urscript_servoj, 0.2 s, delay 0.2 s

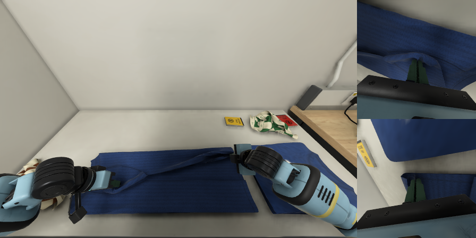R joints 41 48 -38 128 26 -85 -39, 462 -254 876, 56 1 -83, -83 -1 -56, 2. L joints 31 64 -29 141 57 -79 60, 339 243 890, 25 -27 -93, 0 96 -28, 2. Torso joints 458. Base. Head 0 42. Camera 166 0 1381, 74 0 -67, 0 -100 0
servoj([0.7176, 0.8385, -0.6671, 2.2410, 0.4473, -1.4796, -0.6751]) # right
rq_move(250) # right
servoj([0.5469, 1.1114, -0.5085, 2.4659, 0.9979, -1.3750, 1.0529]) # left
rq_move(249) # left
set_torso([0.458])
set_base([0.000, 0.000, 0.0000])
set_head([0.0012, 0.7316])

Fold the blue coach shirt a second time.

servoj([0.6955, 0.8464, -0.6707, 2.2529, 0.4173, -1.4589, -0.6631]) # right
rq_move(255) # right
servoj([0.4962, 1.1301, -0.5108, 2.4742, 0.9747, -1.3326, 1.0572]) # left
rq_move(254) # left
set_head([-0.0007, 0.7320])
